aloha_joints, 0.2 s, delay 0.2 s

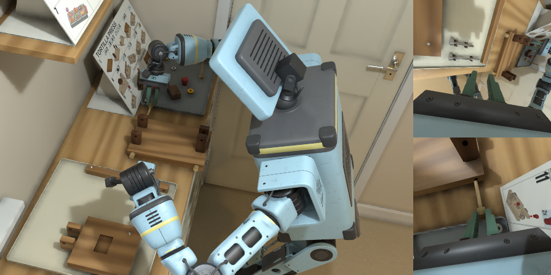R joints 93 50 -68 78 -83 83 -66, 570 -304 42, -1 39 -92, 100 1 -1, 16. L joints 86 59 -43 112 -72 89 51, 450 227 195, 0 -58 -81, 0 -81 58, 24. Torso joints 430. Base. Camera 226 1167 1380, 5 -71 -71, -98 -18 10
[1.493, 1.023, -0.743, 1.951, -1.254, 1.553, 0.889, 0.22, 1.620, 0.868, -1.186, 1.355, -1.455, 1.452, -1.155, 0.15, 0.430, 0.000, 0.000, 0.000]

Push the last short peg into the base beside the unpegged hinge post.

[1.493, 1.024, -0.743, 1.951, -1.254, 1.553, 0.889, 0.22, 1.605, 0.859, -1.185, 1.353, -1.456, 1.431, -1.157, 0.00, 0.430, 0.000, 0.000, 0.000]
